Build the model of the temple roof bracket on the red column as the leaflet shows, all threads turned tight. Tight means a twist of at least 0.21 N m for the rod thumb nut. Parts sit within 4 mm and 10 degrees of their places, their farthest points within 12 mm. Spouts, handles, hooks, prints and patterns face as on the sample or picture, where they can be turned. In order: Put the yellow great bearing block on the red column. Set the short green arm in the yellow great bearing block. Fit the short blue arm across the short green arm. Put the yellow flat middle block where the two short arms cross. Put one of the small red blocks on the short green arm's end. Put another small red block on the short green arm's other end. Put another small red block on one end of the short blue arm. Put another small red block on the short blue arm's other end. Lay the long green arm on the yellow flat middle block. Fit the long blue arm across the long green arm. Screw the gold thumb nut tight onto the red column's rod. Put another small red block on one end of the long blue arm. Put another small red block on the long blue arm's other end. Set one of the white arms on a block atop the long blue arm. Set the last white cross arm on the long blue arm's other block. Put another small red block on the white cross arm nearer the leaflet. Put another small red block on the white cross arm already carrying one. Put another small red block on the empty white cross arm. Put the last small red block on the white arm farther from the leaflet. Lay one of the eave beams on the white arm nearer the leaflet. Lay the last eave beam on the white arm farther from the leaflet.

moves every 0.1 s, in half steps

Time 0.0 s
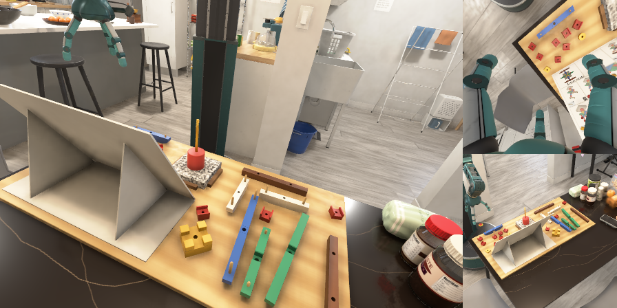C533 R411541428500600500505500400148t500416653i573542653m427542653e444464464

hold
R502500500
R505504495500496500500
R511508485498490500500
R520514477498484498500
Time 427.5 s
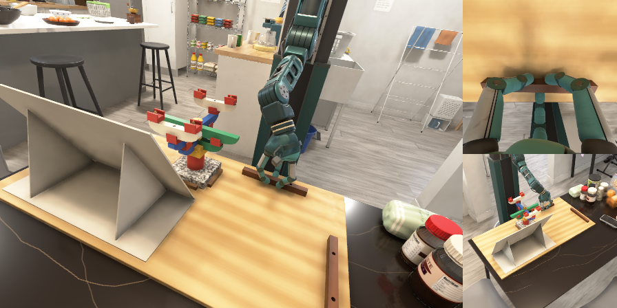C533 R546604381500600499438500579022t500480651i515509650m482511651e560518450

Rt500508497i490494495m513493494
hold
Ri491495496m514492494
Rm515491493
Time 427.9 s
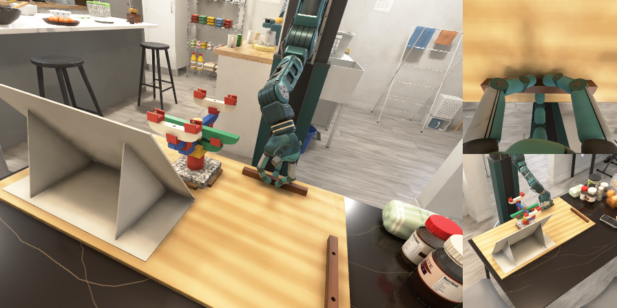C533 R546604381500600499438500579019t500484650i513507650m481511652e560518450

R500496500t500505497i491495495
R500480500i491495495m516491492
R500458500i490494495
R500430500t500505498i490494494m517490491
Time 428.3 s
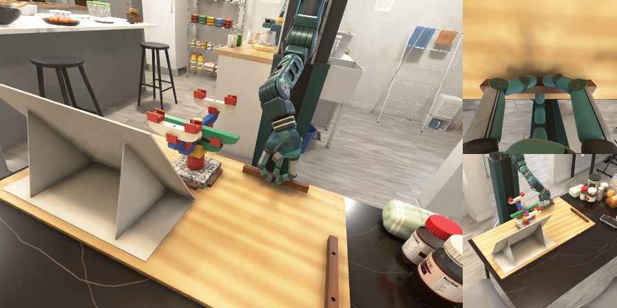C533 R546600381500600499438501579018t500485649i512507650m481511652e560518451

R500408500
R490390497t500506497i488493493m519489490
R477382495502504499500
R452382487502506499500t500506497
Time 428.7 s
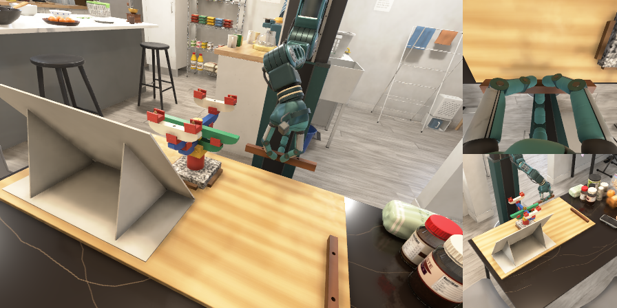C533 R544579381500600499439501579017t500485649i512507649m481511652e562519455

R432392480504508499500
R411410475504508499500
R398424470503508498500
R388440469503506498500
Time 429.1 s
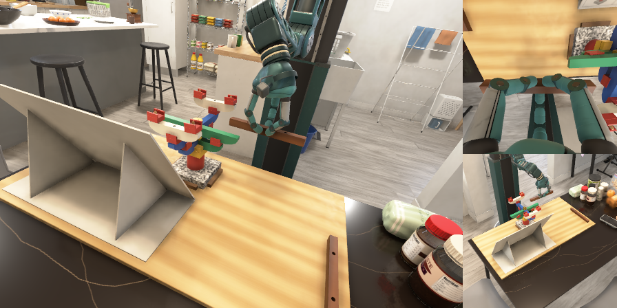C533 R527560376501600501443500582017t500486649i512507649m481511652e553516444

R382452468
R379458468502502499500
R378460466502502499500
R382462468503500500500
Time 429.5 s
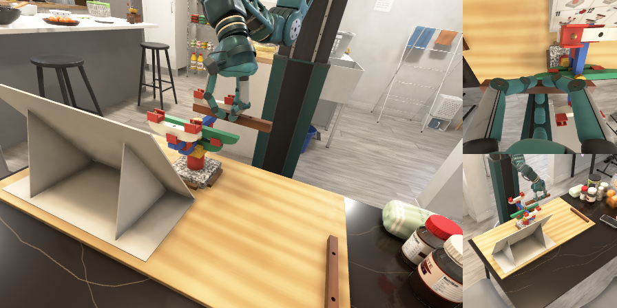C533 R503551370503600502445499584017t500486649i512507649m481511652e535506431

R389468471503498500500
R401472474502496499500
R416478478i489494493
R438486485500498500500
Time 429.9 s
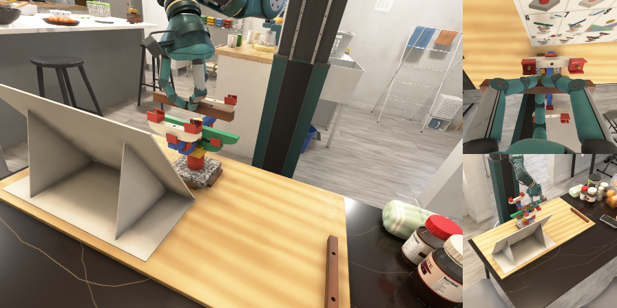C533 R482545364504600504443499582017t500486649i512507649m481511652e519491421

R458494488500498500500
R475504493
R488510496
R496510498
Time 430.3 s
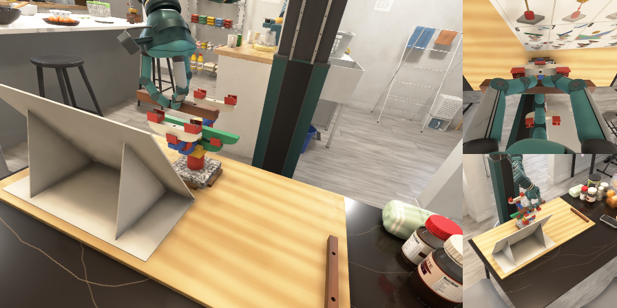C533 R476545363504600504443499582017t500486649i512507649m481511652e513483418

hold
hold
hold
R501500502
hold
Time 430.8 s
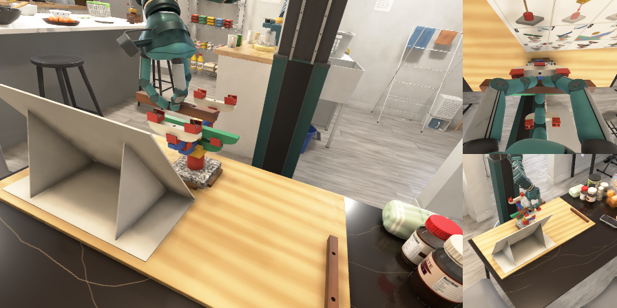C533 R476546363504600504443499582017t500486649i512507649m481511652e513483418

hold
hold
R500506497507496503500
R500512497510492503500
